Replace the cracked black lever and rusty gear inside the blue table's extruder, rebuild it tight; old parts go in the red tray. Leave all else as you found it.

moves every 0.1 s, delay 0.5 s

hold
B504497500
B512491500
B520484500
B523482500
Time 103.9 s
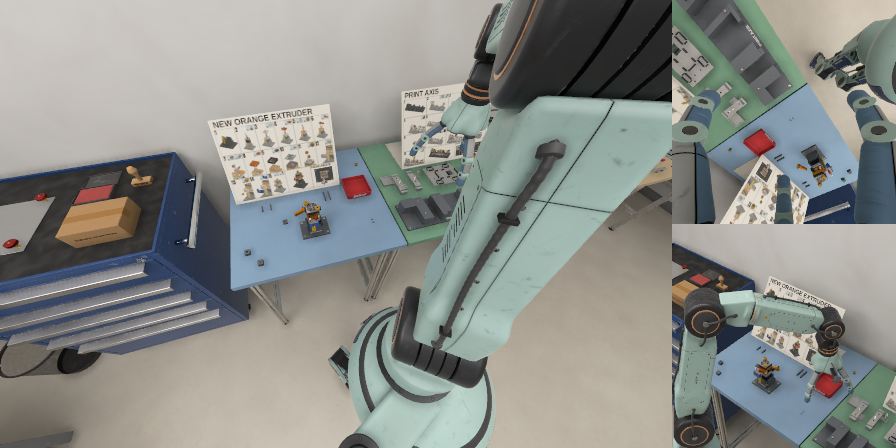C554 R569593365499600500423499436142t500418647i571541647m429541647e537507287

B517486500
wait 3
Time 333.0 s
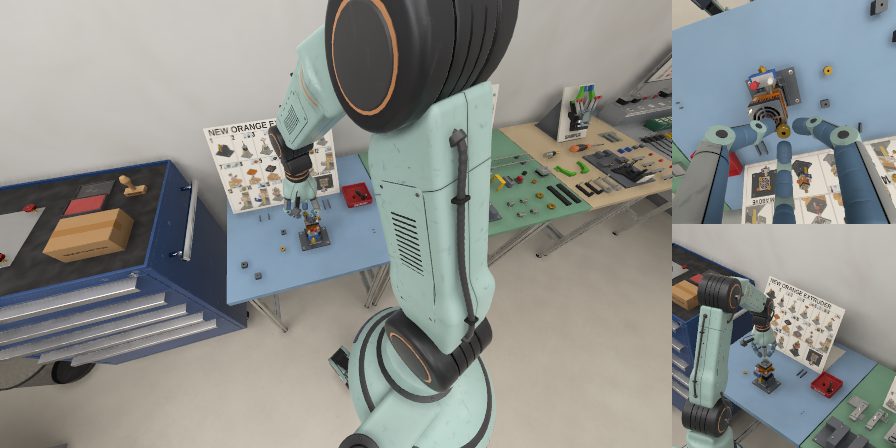C554 R474634352500600500405500530023t500480646i517510646m483510646e513514298

R500500500500446499500
R499500500500446500500
R500500500500445500500
R500500500500445500500
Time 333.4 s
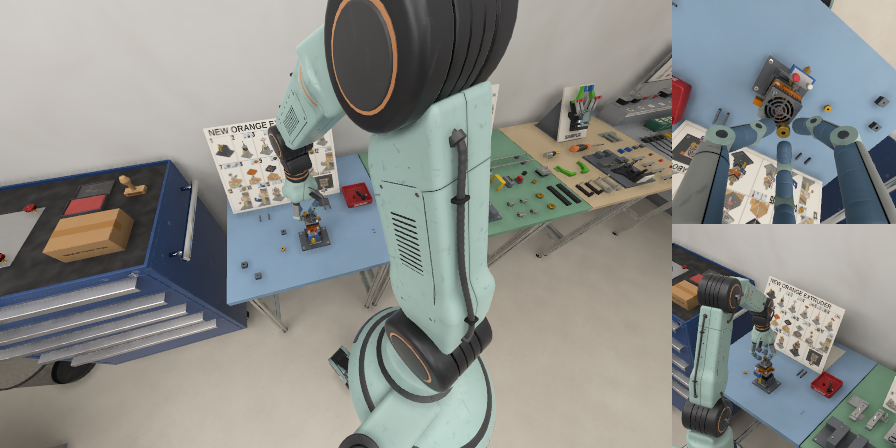C554 R474634352500600500420500440023t500480646i517510646m483510646e513514298

R500500500501446500500
R500501500501457500500
R500501499500479500500
R500502500
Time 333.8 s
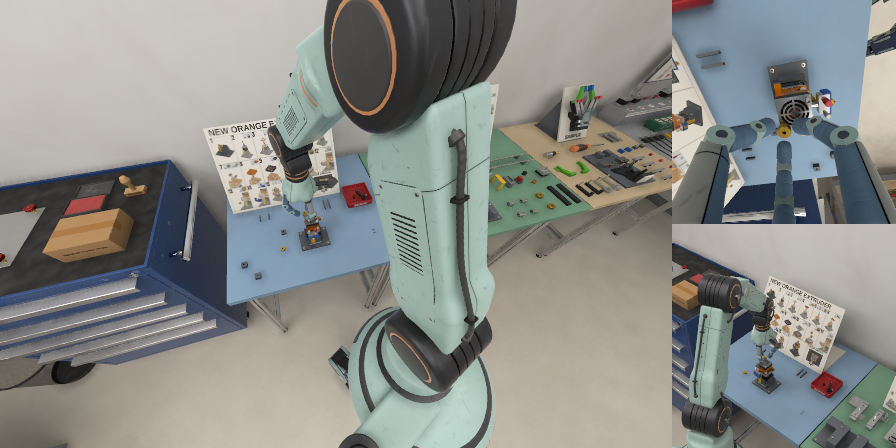C554 R474634352500600500480500402023t500480646i517510646m483510646e513514298

hold
R500500500
hold
hold
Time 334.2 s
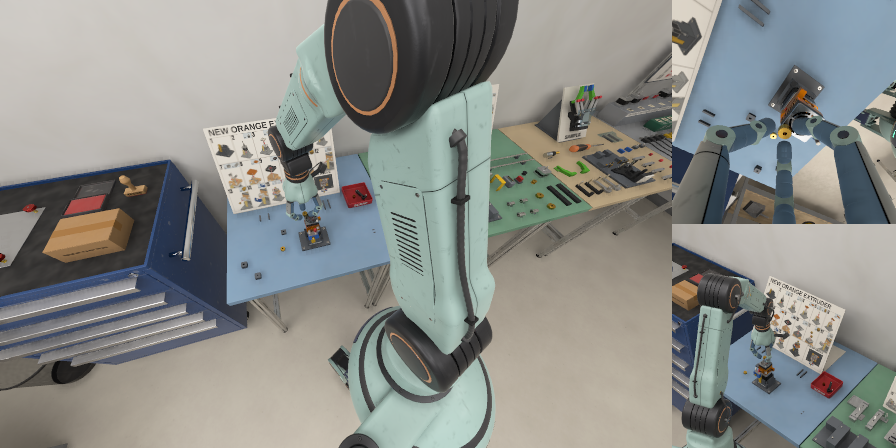C554 R474634352500600500538500408023t500480646i517510646m483510646e513514298

Rt500504500i497498500m504497500
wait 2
Rt500504500i497498500m504498500
Ri497498500
Rt500502499i497498499m504498498
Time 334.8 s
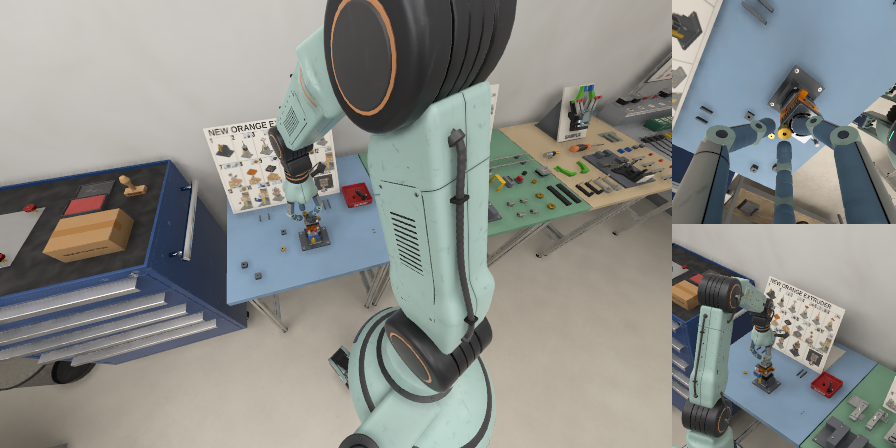C554 R474635352500600500538500407023t500480646i517510646m483510646e512514298

Rt500504498i493496497m507496496
Rt500506497i491495495m509495495
R500500500500512500500
R500500500500534500500t500506497
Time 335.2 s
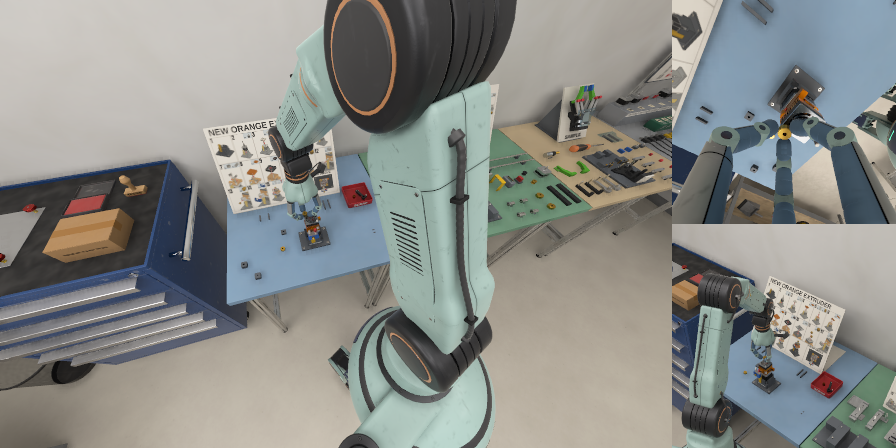C554 R474635352500600500538500407014t500485646i514508646m488507647e512514298

R500500500500550500500
R500500500500554500500m508495496
R500500500500554500500
R500500500500555501500
R500500500500555501500
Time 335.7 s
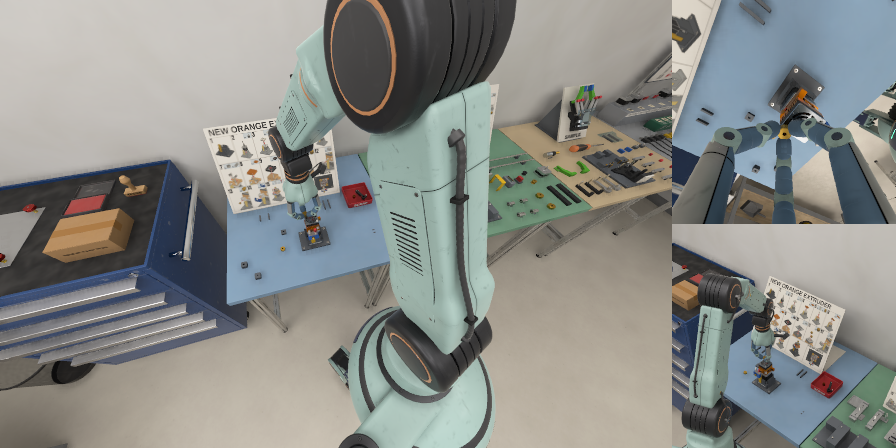C554 R474635352500600500515500401010t500487646i512506646m489506646e512514298

R500500500500555500500
R500500499499554500500
R500500499500555501500
R500500500500555501500
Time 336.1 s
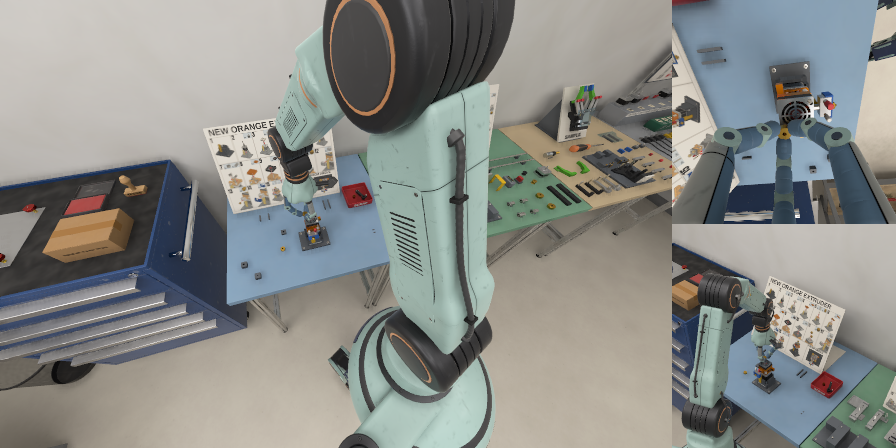C554 R474635352500600500437500422010t500487646i513506646m490506646e512514298

R500500500500554500500
R500500500500555500500
R500500500500555501500
R500500500500555501500
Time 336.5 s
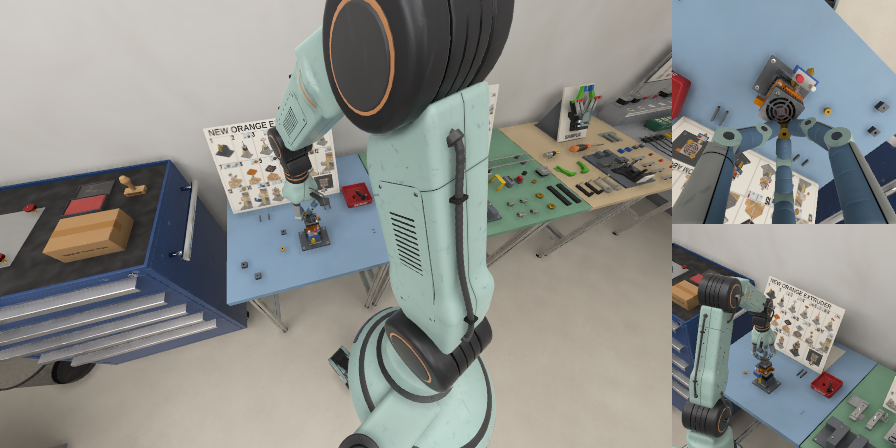C554 R474635352500600500401500484010t500487646i512506646m490506646e512514298

R500500500500555501500
R499499499500555501500
R499499500500554500500
R500500500499555500500
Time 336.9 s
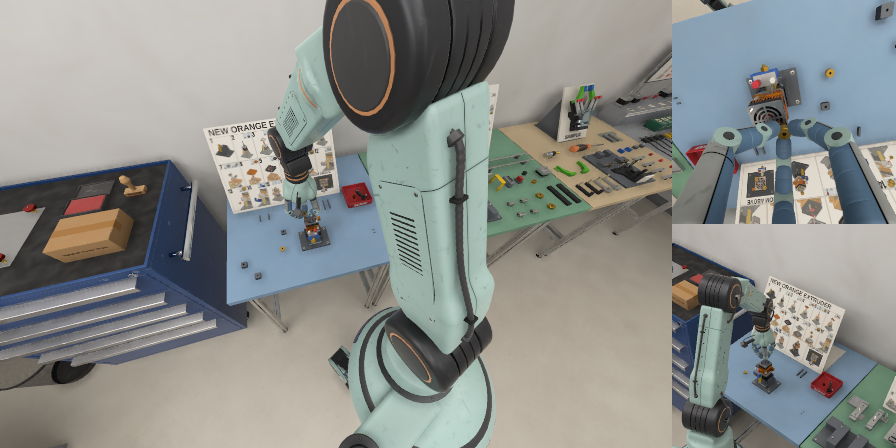C554 R474635352500600500422500562010t500487646i512506646m490506646e512514298

R500500500500554501500
R500499500500554501500
R499499500500554500500
R499500501500556500500
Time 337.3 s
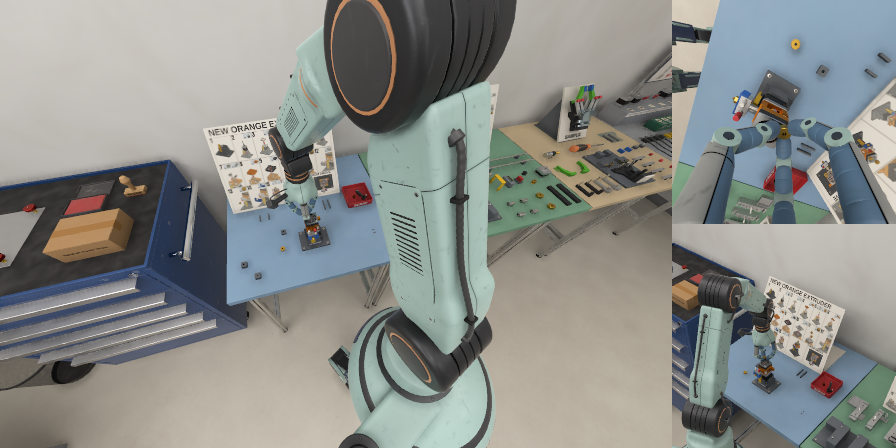C554 R474635352500600500494500600010t500487646i512506646m489506646e512514298

R500500500500555501500
R500499500500555501500
R500499500500554500500
R500500500500554500500
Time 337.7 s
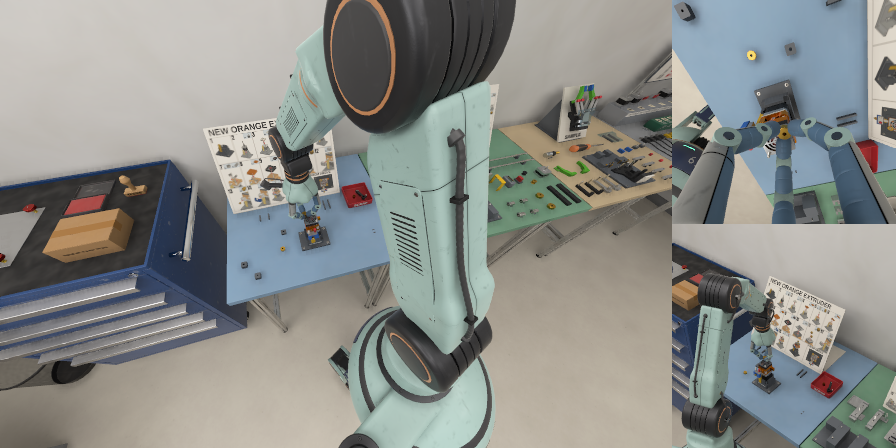C554 R474635352500600500569500572010t500487646i512506646m489506646e512514299

R500500500500555500500i490496496
R500499500500543500500
R500499501500520500500
hold
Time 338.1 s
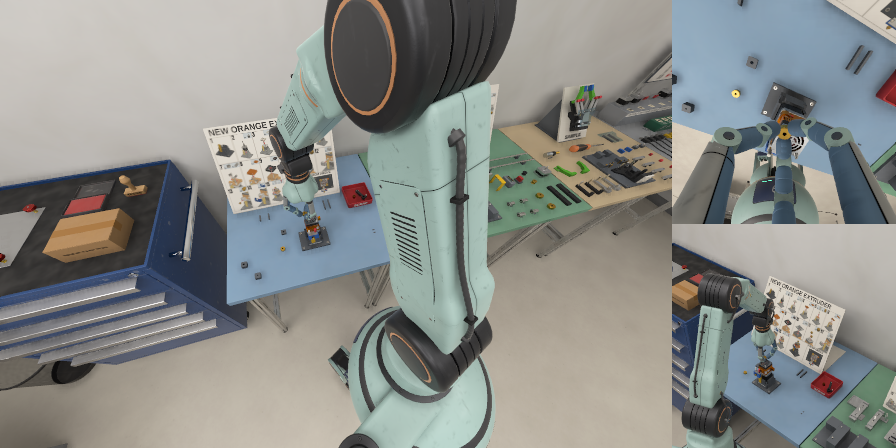C554 R474635352500600500599500487010t500487645i513506646m489506646e512514298

R500500500
hold
hold
Rt500504498i494497496m505497497
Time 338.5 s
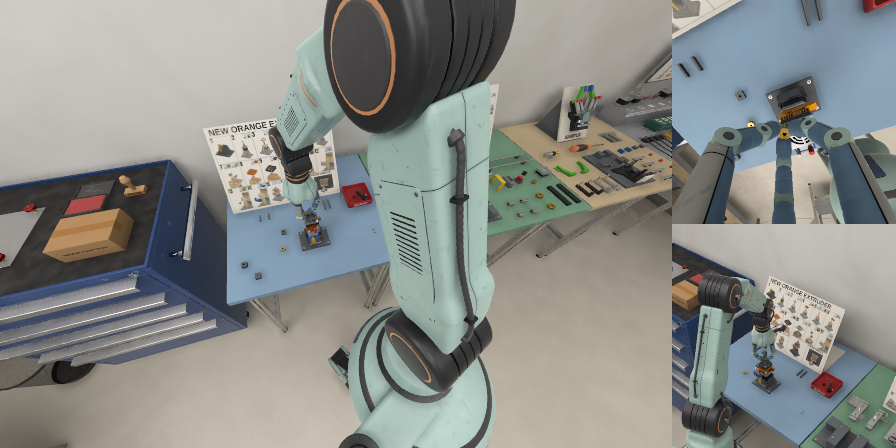C554 R474635352500600500575500434010t500487645i512507646m489506646e512514298

Rt500501499i498499499m501499499
Rt500498500i501501500m499501500
Rt500496500i503502500m497502500
Rt500496500i503502500m497502500
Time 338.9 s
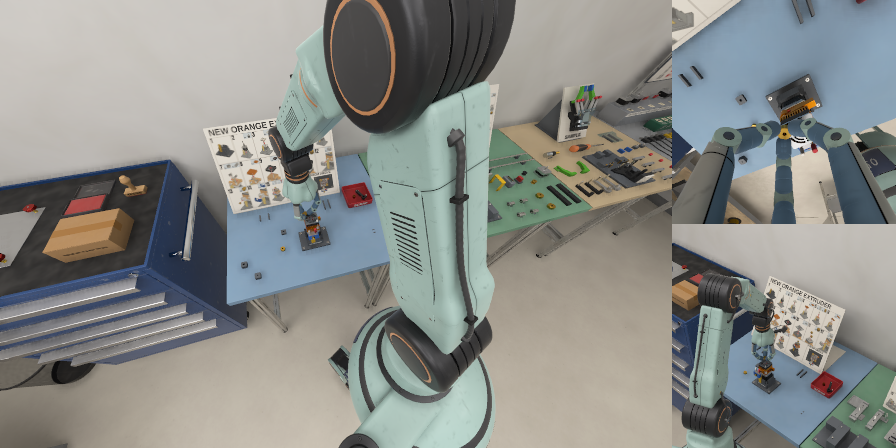C554 R474635352500600500575500434010t500487645i512507646m489506646e512514298

Rt500498500
Rt500499500i502501500m497502500
Rt500499501
R500500500500493500500i501501500
R500500500500473500500t500498501
R500499500500454500500
